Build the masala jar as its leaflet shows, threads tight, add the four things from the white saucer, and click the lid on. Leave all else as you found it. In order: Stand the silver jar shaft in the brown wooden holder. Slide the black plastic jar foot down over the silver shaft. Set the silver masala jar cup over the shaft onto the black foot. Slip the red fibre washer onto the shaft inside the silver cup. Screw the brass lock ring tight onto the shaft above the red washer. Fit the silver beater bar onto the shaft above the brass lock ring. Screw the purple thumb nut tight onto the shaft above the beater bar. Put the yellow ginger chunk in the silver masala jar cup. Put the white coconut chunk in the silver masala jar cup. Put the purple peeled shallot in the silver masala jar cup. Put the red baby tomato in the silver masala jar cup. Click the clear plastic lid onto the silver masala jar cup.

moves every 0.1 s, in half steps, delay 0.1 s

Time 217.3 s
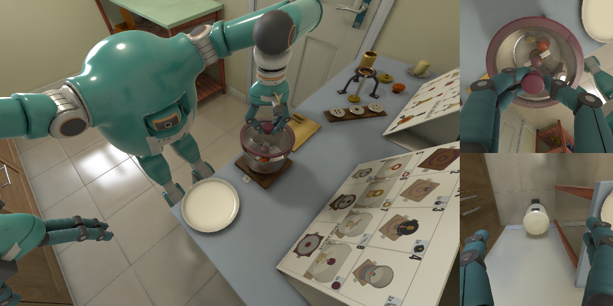C552 R423589262500600500572500570126t500425646i512574647m488574647e354537290 L518595344504600499401504490012t500514644i512485645m488484646e546551411

L500512498498500502500
L500512498e500498504
L500510500500500500500
L500510500
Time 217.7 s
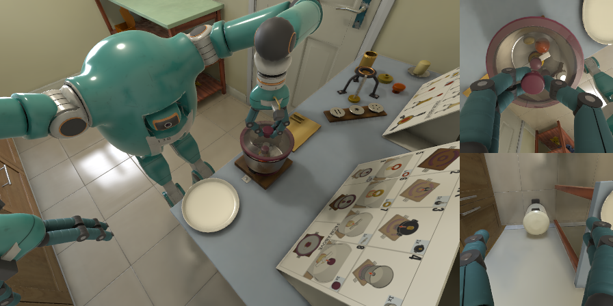C552 R423588262500600500572500570126t500425646i512574647m488574647e354537290 L518598343503600498401503490012t500514644i512485646m488485646e546552411

L500512500
L500512500
L500514500
L500516500t500481492i500517492m500521491
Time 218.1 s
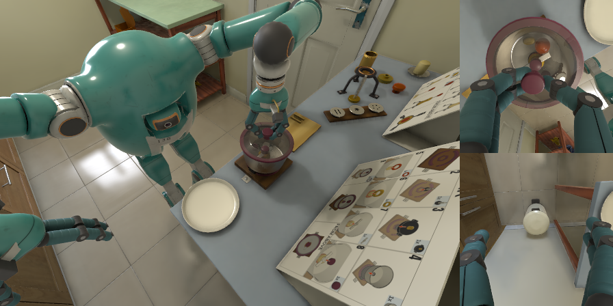C552 R423589262500600500572500570126t500425646i512574647m488574647e354537290 L517600343503600499401503490012t500514644i512485646m488485646e547552411

L500520502
L502526502t500479489i500516493m500520492
L502530502
L502534502
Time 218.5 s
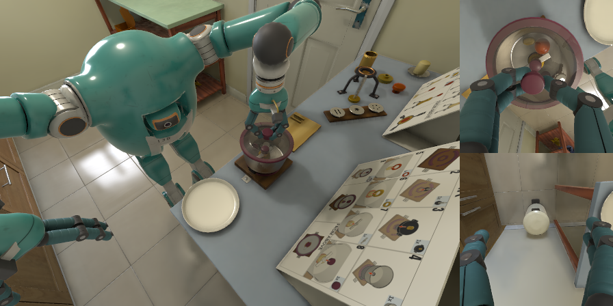C552 R423589262500600500572500570126t500425646i512574647m488574647e354537290 L517600343504600498401503491012t500514643i512485646m488484645e547553411

L502538502
L502502500500500500500
hold
L502502500498500502500
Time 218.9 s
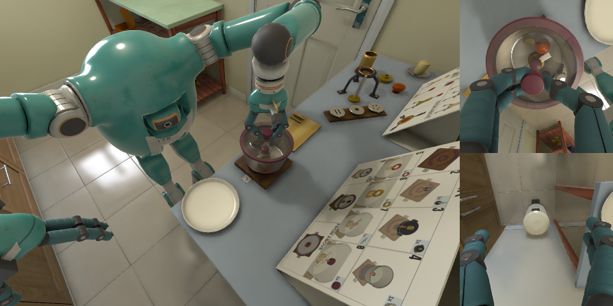C552 R423589262500600500572500570126t500425646i512574647m488574647e354537290 L517600343504600499401504491012t500514643i512485645m488484645e546553411

hold
R500500500
hold
L500500500500500500500
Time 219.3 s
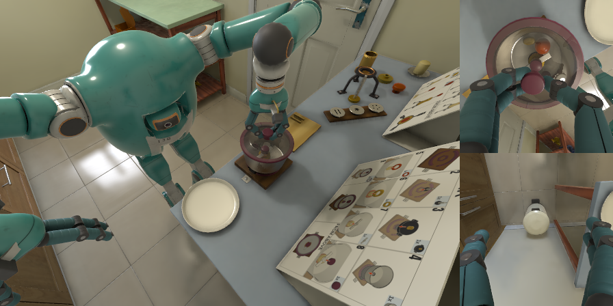C552 R423589262500600500572500570126t500425646i512574647m488574647e354537290 L518600343504600499401504491012t500514643i512485645m488485645e547553411

hold
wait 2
Lt500482492i500514495m500517494
L500502502498500502500t500492497i500506498m500507498
Lt500501500i500499500m500499500
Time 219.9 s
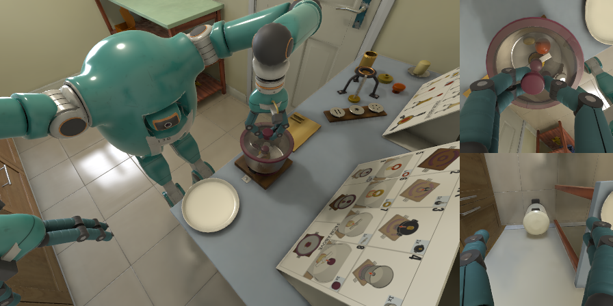C552 R423589262500600500572500570126t500425646i512574647m488574647e354537290 L518600343504600499401504491012t500514643i512485645m488485646e546553411

Lt500502500i500498500m500498500
Lt500503500i500497500m500497500
Lt500504500i500496500m500496500
Lt500511501i500490500m500489501
Lt500514502i500489500m500487501
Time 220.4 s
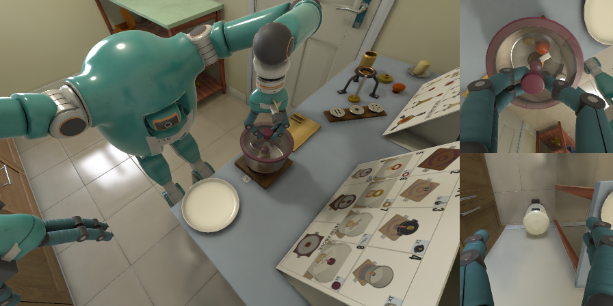C552 R423589262500600500572500570126t500425646i512574647m488574647e354537290 L517600343503600498400503491017t500517643i512482646m488483645e547553411

Lt500515503i500488501m500486502
Lt500513503i500495501m500489502
L500502500t500512503i500500501m500493501
L500500500t500507502m500498500
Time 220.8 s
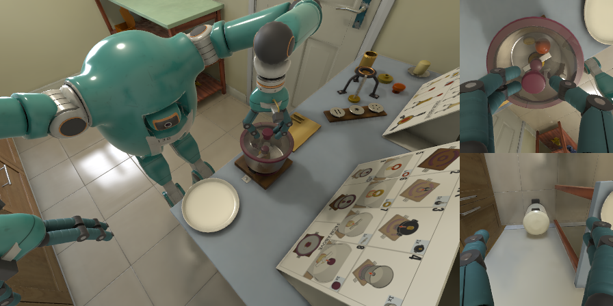C552 R423589262500600500572500570126t500425646i512574647m488574647e354537290 L518600344503600498400503491039t500527644i512471646m488470647e547553412

L500490500t500495499i500503499m500504499
L500474500t500483496i500508498m500511498
L504456504t500475493i500514496m500518496
L510446512500500502500t500501501i500499501m500501501
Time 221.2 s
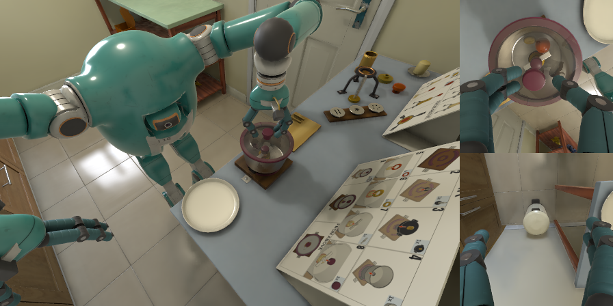C552 R423589262500600500572500570126t500425646i512574647m488574647e354537290 L518597344503600498400503491037t500527645i512474646m488472646e546552411

L533450539
L558460566502498504500m500492502
L567476578t500506501
L563486572502500504500i500498500e505502580
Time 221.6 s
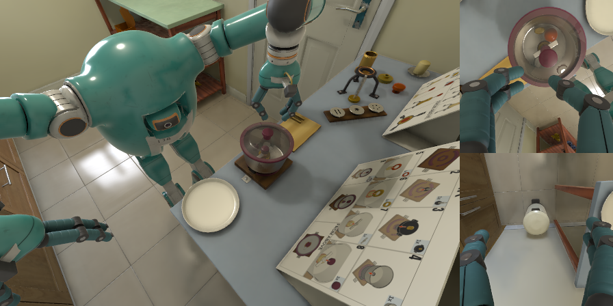C552 R423589261500600500572500570126t500425646i512574647m488574647e354537290 L524587351502600499400502490035t500526645i512474647m488474647e547549420

L548496554
L533500537
L517502519
hold
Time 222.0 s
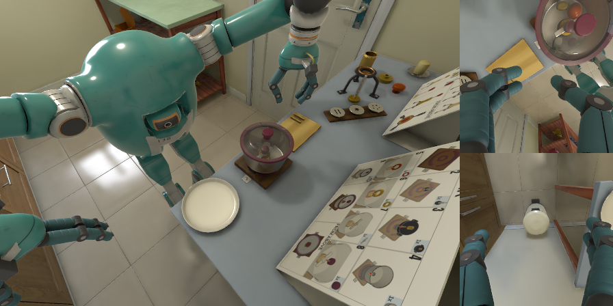C552 R423589262500600500572500570126t500425646i512574647m488574647e354537290 L534585363500600499400500490038t500528646i512473647m488473647e548550434

hold
hold
hold
L500500500500500502500
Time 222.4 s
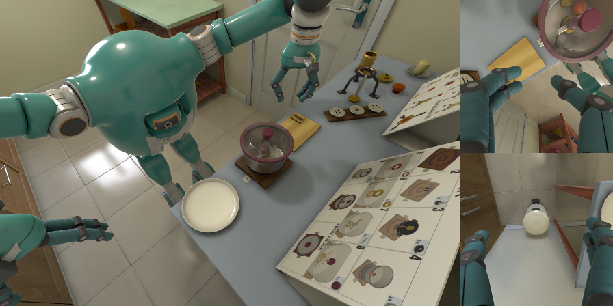C552 R423589262500600500572500570126t500425646i512574647m488574647e354537290 L536585365500600500400500490039t500528646i512473647m488473647e548550435

hold
hold
hold
hold
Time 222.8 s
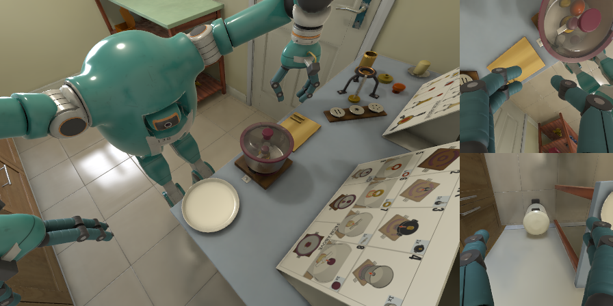C552 R423589262500600500572500570126t500425646i512574647m488574647e354537290 L536585365499600500400499490039t500528646i512473647m488473647e548551435

hold
hold
hold
hold
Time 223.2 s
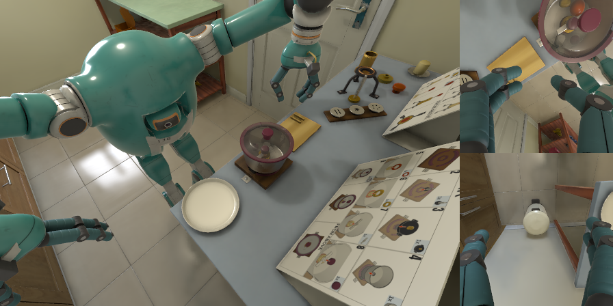C552 R423589262500600500572500570126t500425646i512574647m488574647e354537290 L536585365499600500400499490039t500528646i512473647m488473647e548551435

hold
hold
hold
hold
